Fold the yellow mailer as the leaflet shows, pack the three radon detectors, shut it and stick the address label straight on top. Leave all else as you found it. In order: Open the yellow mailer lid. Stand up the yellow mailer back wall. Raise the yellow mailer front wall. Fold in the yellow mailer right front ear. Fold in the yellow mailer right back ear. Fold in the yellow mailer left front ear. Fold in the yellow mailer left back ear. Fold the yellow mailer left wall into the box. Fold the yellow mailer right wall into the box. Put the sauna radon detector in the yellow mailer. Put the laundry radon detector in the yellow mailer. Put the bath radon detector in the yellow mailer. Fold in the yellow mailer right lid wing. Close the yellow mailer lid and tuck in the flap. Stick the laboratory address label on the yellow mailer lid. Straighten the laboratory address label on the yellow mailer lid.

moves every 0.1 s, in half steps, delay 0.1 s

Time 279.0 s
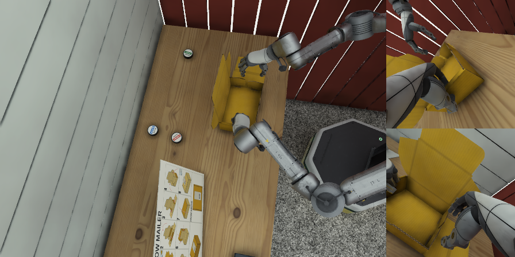C570 R543812424498600492402499518063t512511634i525591636m506590635r489591631e650778457 L524832367471595511476504403000t518461622i519439623m507452567r489454563e594773281

hold
R500504500 Lm500500504
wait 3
L503516499t500496499i501505498m500500505r500501501
L503522499t501490496i502510495
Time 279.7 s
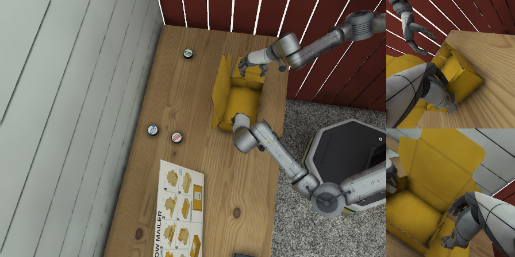C570 R543813424498600492402499518063t512511634i525591636m506590635r489591631e650778457 L524832367471595511476504403000t518461622i519439623m507452567r489455563e594773281

L503526499t501483493i503516491m500500504
L503530499t502482493m500500503r500499498
L503534499t502482493m500500502
L503538499t502482493m500500502
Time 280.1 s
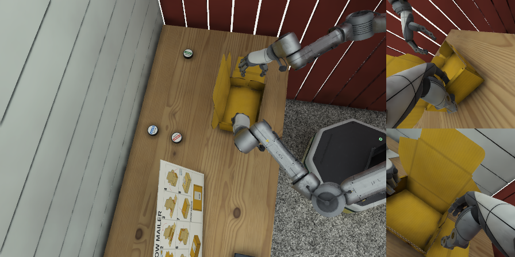C570 R543813424498600492402499518063t512511634i525591636m506590635r489591631e650778456 L524833368470595511477503403000t518461621i523441622m507451566r489454562e594773282

L503538497t502482494r500499499
Lt501482494m500501502
Lt501481494
L503536497499502497500t502481494
